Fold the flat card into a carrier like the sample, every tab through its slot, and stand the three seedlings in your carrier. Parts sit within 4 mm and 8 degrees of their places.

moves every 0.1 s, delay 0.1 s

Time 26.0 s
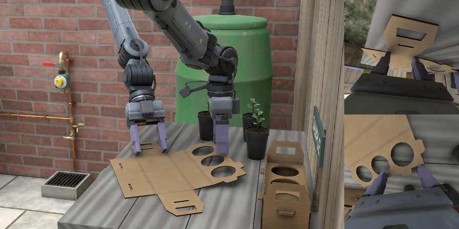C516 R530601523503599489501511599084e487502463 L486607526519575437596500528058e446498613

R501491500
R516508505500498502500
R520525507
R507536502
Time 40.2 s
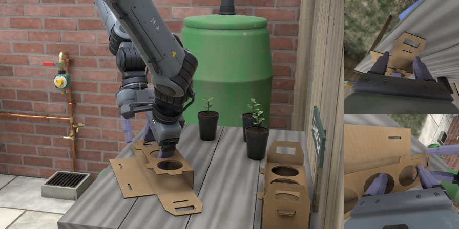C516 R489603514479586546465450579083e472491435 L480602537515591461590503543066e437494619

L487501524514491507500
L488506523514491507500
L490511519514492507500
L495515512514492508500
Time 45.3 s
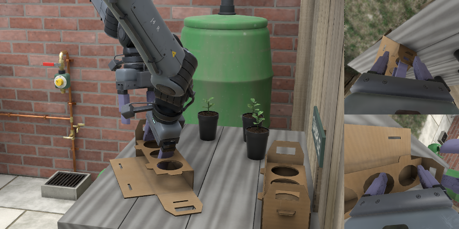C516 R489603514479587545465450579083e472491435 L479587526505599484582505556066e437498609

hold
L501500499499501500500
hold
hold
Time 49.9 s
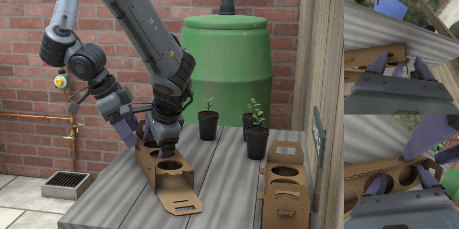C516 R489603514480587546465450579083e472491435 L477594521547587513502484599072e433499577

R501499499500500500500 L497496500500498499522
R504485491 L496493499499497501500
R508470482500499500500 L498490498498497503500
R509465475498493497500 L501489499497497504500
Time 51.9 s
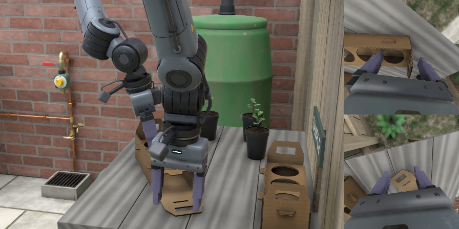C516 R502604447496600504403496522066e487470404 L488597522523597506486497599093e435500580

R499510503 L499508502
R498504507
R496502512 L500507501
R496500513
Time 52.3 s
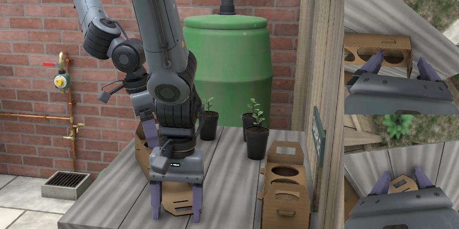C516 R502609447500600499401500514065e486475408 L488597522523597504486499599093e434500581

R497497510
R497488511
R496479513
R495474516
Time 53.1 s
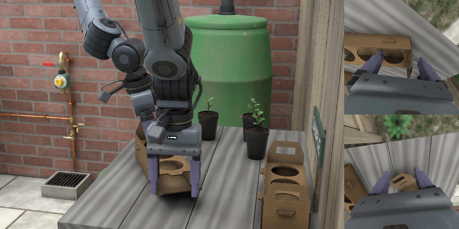C516 R501598451500600499401501514066e486468403 L488597521523597504486500599094e434500581

R504536490501493500500
R498527506
R496507514500498500500 L499507502
R496489512
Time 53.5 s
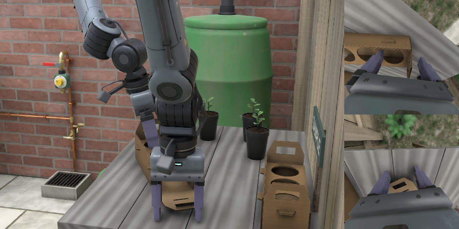C516 R502609447500600500400500505066e488474407 L488597521523597503486500599094e434500581

R496477512
R495471515503500501500
R495471518506499502500
R494473520508499503500
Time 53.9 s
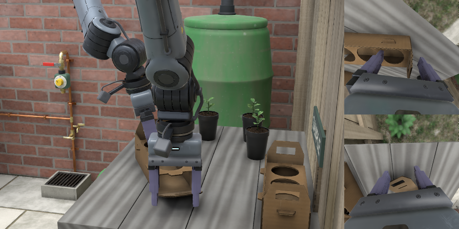C516 R501601450500600500400500505066e488470404 L488597521523597504486500599093e434500581

R494476522509499503500
R493480522509499503500
R494484522509500502500
R494488522
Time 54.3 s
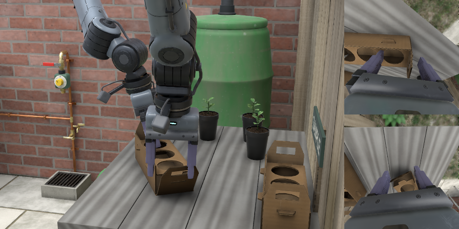C516 R499591459496599512400496504066e489464399 L488597521523597504486500599093e434500581

R494491521
R495494518
R496497512
R497499510
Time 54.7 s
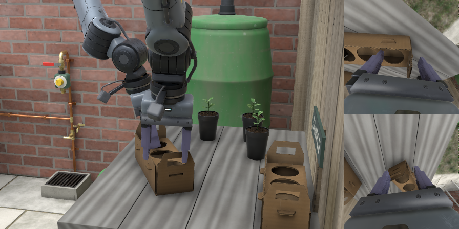C516 R496587468496599516400495504066e488465400 L488597521523597504486500599093e434500581

R497500509
R498500506
hold
hold
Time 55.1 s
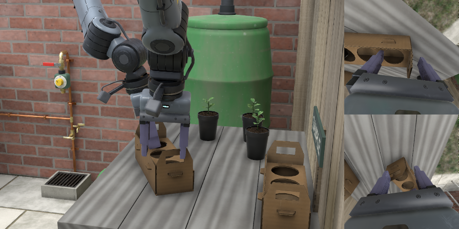C516 R496586471496599516400495505066e486466402 L488597521523597504486500599093e434500581

R500496498502499501509 L499499502
R502489494 L499488502
R506476496499496500500 L499472499e504500505
R508468507498493499500 L497462499
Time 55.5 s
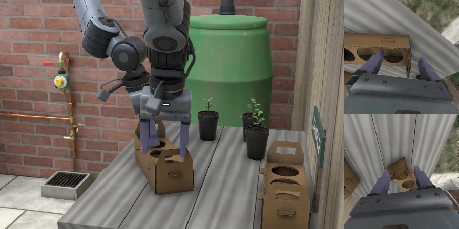C516 R496584470495598517400494504066e488464400 L487595522523597505486498599094e434500581

R511478525498492499500 L489461501
R512492539498493499500 L481464503
R513499548498493499500 L481470515
R514501548498492499500 L486477527e480494517
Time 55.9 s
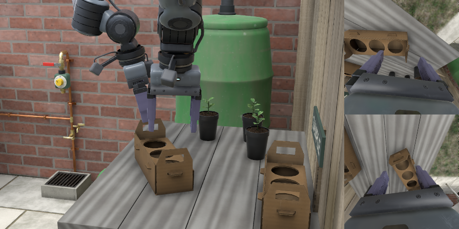C516 R500575479495599513400496494075e490466401 L483578522523597506486497599094e434500585

R515501547498492498500 L492488537e468488521
R513501546498493499500 L494496542e465484525
R513501547499493499500 L496500545e475485533
R514501547499492499500 L497501546
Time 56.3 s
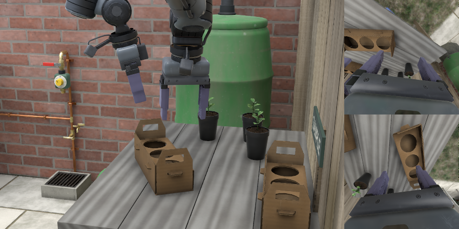C516 R506575500496599510402498482075e489483416 L478572536523597506486497599094e422495595

R514501546498492499500 L498501544
R514501547498493499500 L497500544
R514501547498493499500 L496500544
R514500546498493498500 L496501543
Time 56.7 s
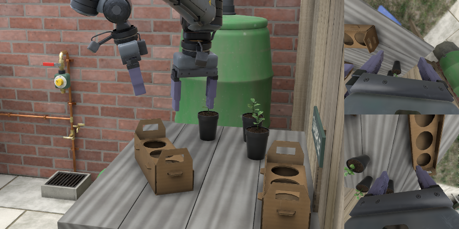C516 R513575521496600507404499471075e491495435 L477572556523597507486497599094e417488613

R514500546498493498500 L497501536e498480536
R514501546498493499500 L498500526
R514501546498492499500 L499500513
R513500544498493499500
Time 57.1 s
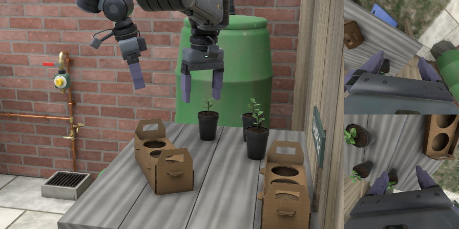C516 R519576542498600504408500460075e498502456 L476572572523597507486497599094e415480628

R511500537498493499500 L500500499
R509500530499493499500
R506500518499495499500
R503500508
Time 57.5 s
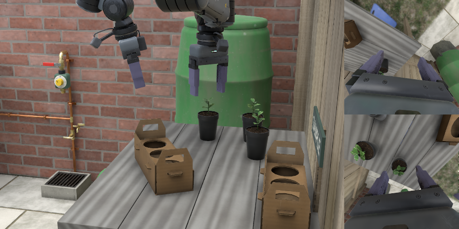C516 R524576559499600501413500450075e505503474 L476572573523597507486497599094e415479629

hold
hold
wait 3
L500501499
hold
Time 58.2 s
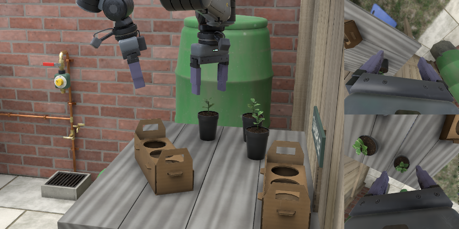C516 R524576561500600500414500449075e506503476 L476572573523597506486497599094e415479629

hold
hold
R500512500
R500524500
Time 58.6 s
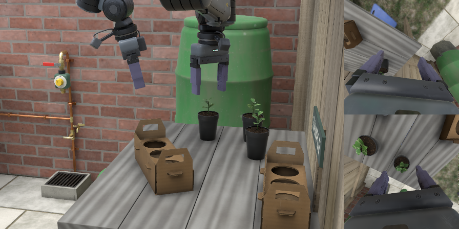C516 R524576561500600500414500449075e506503476 L476572573523597506486497599094e415479629

R500532499
R500535499
R500527499
R501515500
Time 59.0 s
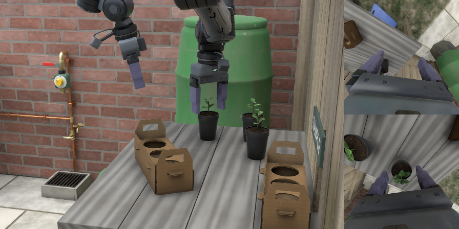C516 R524590560500600500414500449075e511502479 L476572573523597507486497599094e415479629

R500506500
hold
hold
R500500500500500500481
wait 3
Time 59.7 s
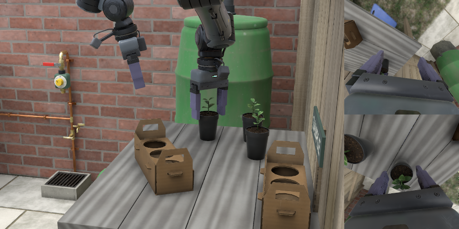C516 R525593560500600500414500449075e513501480 L476572573523597506486497599094e415479629

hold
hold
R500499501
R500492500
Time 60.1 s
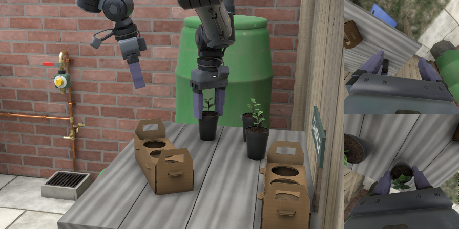C516 R525593560500600500414500449058e513501480 L476572573523597506486497599094e415479629

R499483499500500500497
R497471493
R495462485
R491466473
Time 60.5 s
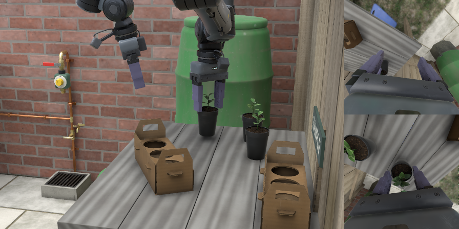C516 R524585559500600500414500449059e510502476 L476572573523597506486497599094e415479629

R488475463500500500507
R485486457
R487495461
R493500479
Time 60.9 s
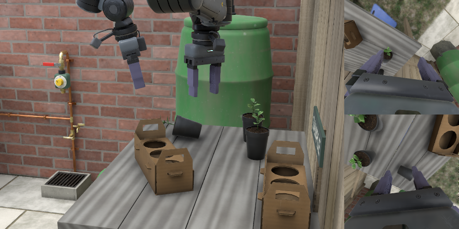C516 R519574545500600501414500449055e500502460 L476572573523597506486497599094e415479629

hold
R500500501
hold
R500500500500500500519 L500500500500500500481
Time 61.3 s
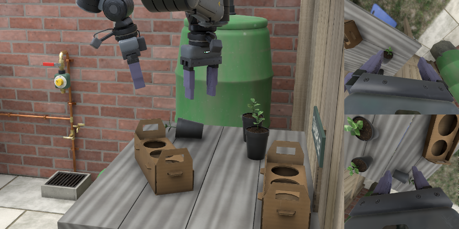C516 R517574540500600501414500449056e499502455 L476572573523597507486497599094e415479629

R506500496 L504502499500502496500
R514500490 L509505497500504489500
R523499483 L515508494499505484500
R530499478 L520510493499506483500
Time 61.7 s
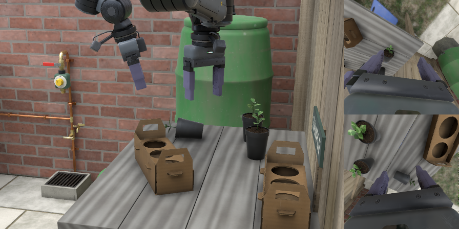C516 R520573537500600501414500449075e498501454 L478573572530595506489498599086e415479628

R535499476 L523511492499506484500
R536498475 L523511491499506484500
R535498475 L523511492499506483500
R534499475 L522511492499506483500
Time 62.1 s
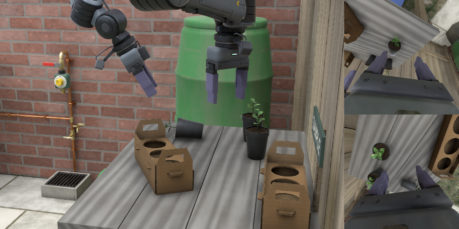C516 R535573527500600501414500449075e494501453 L487578569553585501498501600075e417482626

R535499475499500500500 L523511492499506484500
R535499475 L523511492499506484500
R530499478 L520510493499506484500
R524499483 L516508494499506484500
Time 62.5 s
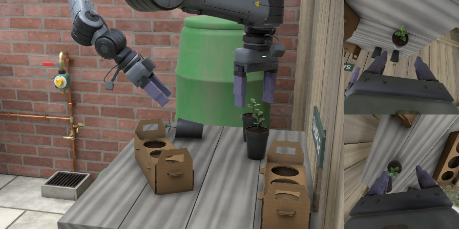C516 R550572516500600500414500449075e493502457 L497583565573568494507501600075e421487621

R515499490 L510506496500505487500
R506499496 L505503498
L501501499500500498500
hold
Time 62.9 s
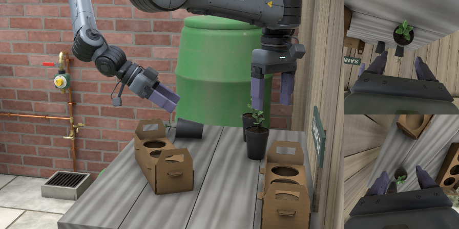C516 R557572511500600500414500449075e494502459 L502586563583554488514500599075e424491616

hold
L501502500
L504511499500499500500
L507522497500498500500
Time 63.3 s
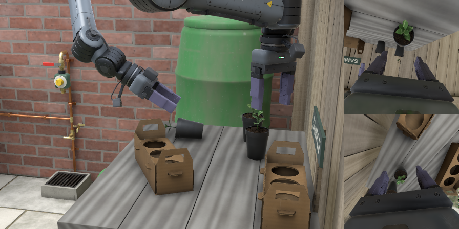C516 R557572511500600500414500449075e494502459 L502586563584554489514500599075e425491615

L508531496500497500500
L507534497500497500500e519515467
L504528499500497501500
L501518500500497501500
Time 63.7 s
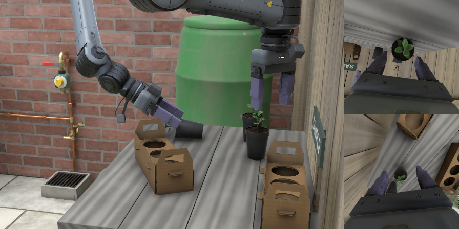C516 R557572511500600500414500449075e494502459 L505599562584553492510500599075e430497603

hold
L499502500
hold
L500500500500500500481
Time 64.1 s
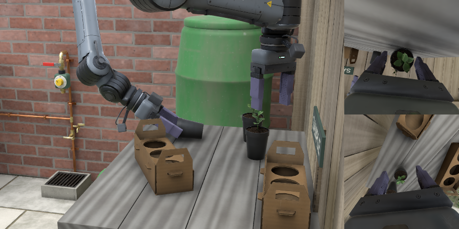C516 R557572511500600500414500449075e494502459 L506603562584554494507500600075e433499597

hold
hold
hold
hold
hold
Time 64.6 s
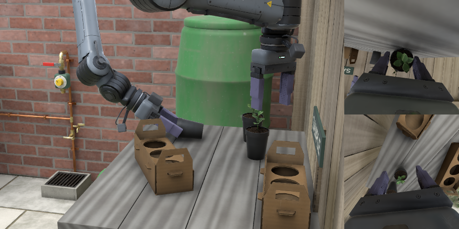C516 R557572511500600500414500449075e494502459 L506603562584554494507500600058e433499597

L500500500500500501497
L502497501501499507500
L504493501501500514500
L505491500501500517500
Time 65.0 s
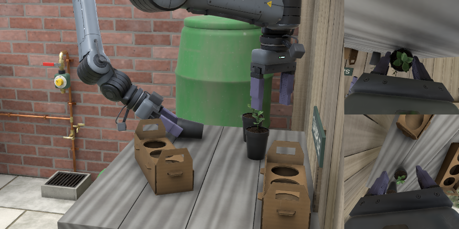C516 R557572511500600500414500449075e494502459 L506603562582558495507500600058e432498600

L505491499501500517500
L506492497501500517500
L507493500501500517500
L507494500501500516500
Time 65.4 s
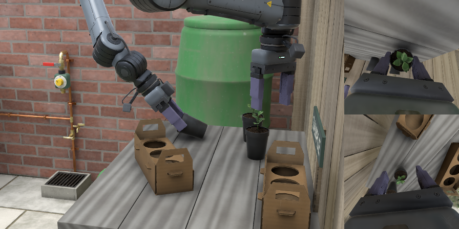C516 R557572511500600500414500449075e494502459 L508599561564577496507500600058e432496611

L507494499501500516500e511500509
L507494499501500517500
L508494500501500517500
L508496499501500517500
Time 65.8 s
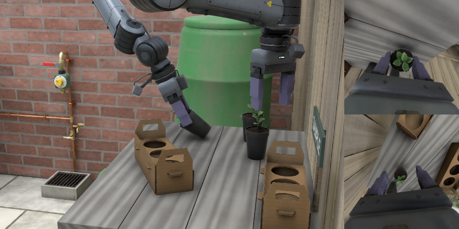C516 R557572511500600500414500449075e494502459 L511596561542591497507500600058e436496615

L509496499501500517500
L510496500501500517500
L509497500501500517500
L508498499501500517500
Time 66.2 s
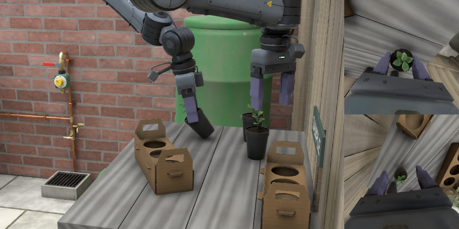C516 R557572511500600500414500449075e494502459 L515595561517598499507500600058e441498609

L509498499501500517500
L509499499502500517500
L509500499502500517500
L509501500501500517500
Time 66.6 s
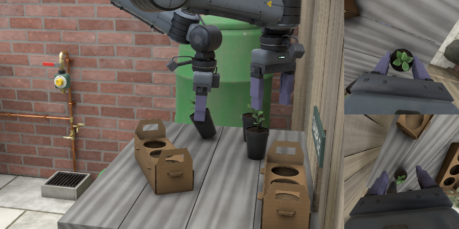C516 R557572511500600500414500449075e494502459 L519594561491600501507500600058e449502594

L509502500501500517500
L509503499501500516500
L508503499501500515500
R500500500 L504502499501500509500
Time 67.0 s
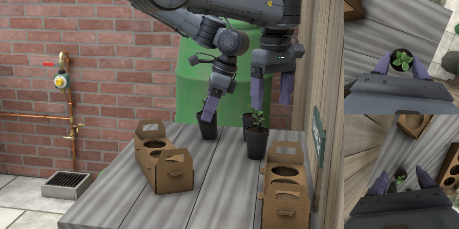C516 R557572511500600500414500449075e494502459 L523594561466594503507500600058e465503582

L500502500500500503500
hold
hold
hold
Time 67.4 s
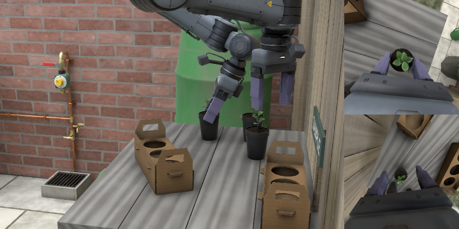C516 R557572511500600500414500449075e494502459 L524594560457590503507500600058e472501580

Le503500503
Le507499505
Le510499506
Le512498506
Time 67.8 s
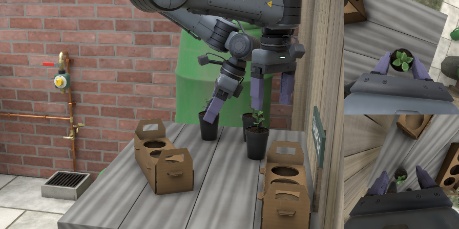C516 R557572511500600500414500449075e494502459 L524594560457590503507500600058e473501581

Le513497507
Le514496508
Le516496508
Le518496509
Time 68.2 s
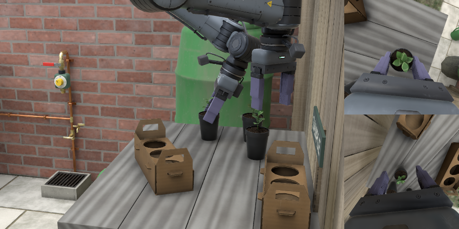C516 R557572511500600500414500449075e494502459 L524594560457590503507500600058e479500583

L500501500e519495509
Le519493509
Le519492510
Le519491509
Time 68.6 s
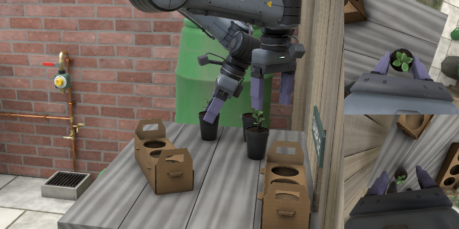C516 R557572511500600500414500449075e494502459 L524594560458590503507500600058e487498587

Le519491508
Le518491507
Le517491506
Le516491505
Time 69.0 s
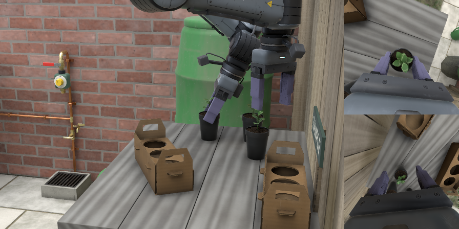C516 R557572511500600500414500449075e494502459 L524594560458591503507500600058e496494590

Le515491504
Le514491504
Le514491503
Le513491502
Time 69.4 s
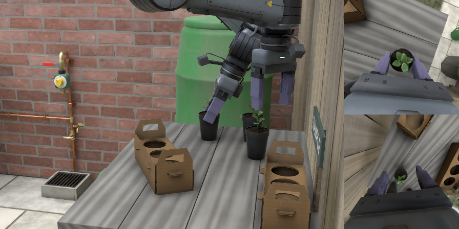C516 R557572511500600500414500449075e494502459 L524594560458591503507500600058e502490592

Le512491502
Le512491501
Le512491501
L500499500e511491502
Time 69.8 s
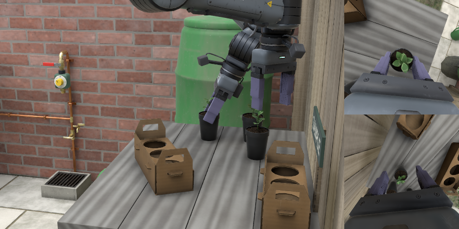C516 R557572511500600500414500449075e494502459 L524594560458591503507500600058e508486593

L500493500e509492508
L500484499e504494515
L498472495500495500500e502494525
L495463487500490500500e503490531
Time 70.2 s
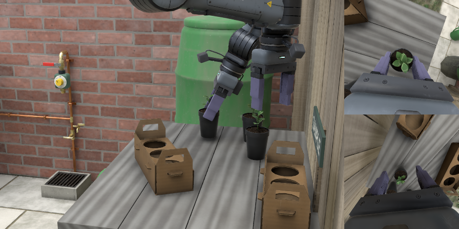C516 R557572511500600500414500449075e494502459 L524591560458591503507500600058e512483596

L489464478500487500500e501493524
L483472469500487500500
L479483462500487501500
L479493458500487501500
